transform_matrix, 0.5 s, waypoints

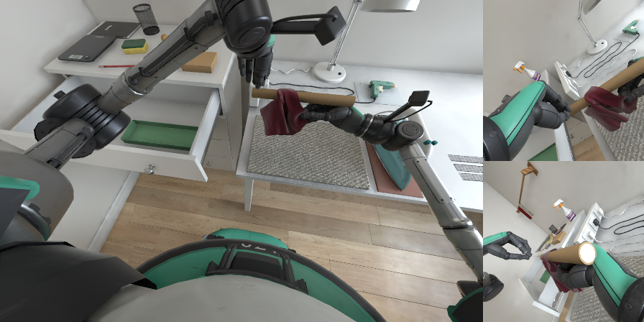R 471 -94 217, -25 96 -10, 97 25 0, 0, tips 15 39 125, 21 50 125, 4 48 126, -13 47 122, -27 49 109. L 480 35 290, 14 1 -99, -99 5 -14, 0, tips 13 -40 124, 22 -49 125, 4 -51 125, -13 -51 122, -27 -53 109. Base. Camera 126 12 534, 48 10 -87, 17 -99 -2
right matrix: -0.026 0.968 -0.248 0.471 0.100 0.250 0.963 -0.094 0.995 0.001 -0.104 0.217; gripper: 0.000; thumb: 0.015 0.039 0.125; index: 0.021 0.050 0.125; middle: 0.004 0.048 0.126; ring: -0.013 0.047 0.122; little: -0.027 0.049 0.109
left matrix: -0.047 -0.989 0.143 0.480 -0.999 0.049 0.012 0.035 -0.019 -0.142 -0.990 0.290; gripper: 0.000; thumb: 0.013 -0.040 0.124; index: 0.022 -0.049 0.125; middle: 0.004 -0.051 0.125; ring: -0.013 -0.051 0.122; little: -0.027 -0.053 0.109
base: 0.000 0.000 0.000

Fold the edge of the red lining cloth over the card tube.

right matrix: -0.027 0.968 -0.248 0.471 0.101 0.250 0.963 -0.094 0.994 0.000 -0.105 0.217; thumb: 0.016 0.056 0.119; index: 0.020 0.040 0.122; middle: 0.004 0.043 0.123
left matrix: -0.047 -0.989 0.143 0.480 -0.999 0.049 0.012 0.035 -0.019 -0.142 -0.990 0.291; thumb: 0.014 -0.044 0.122; index: 0.021 -0.050 0.125; ring: -0.013 -0.050 0.122
